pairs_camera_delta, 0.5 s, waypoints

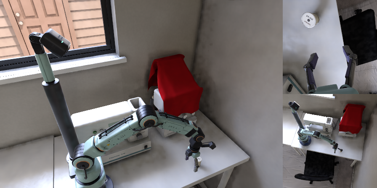R 241 338 862, 2 83 55, 38 51 -77, 59. Camera 860, -2 -83 -56

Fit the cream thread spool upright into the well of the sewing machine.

position x=+52 y=-7 z=+54 rotation rx=+0.5 ry=-0.2 rz=-0.6
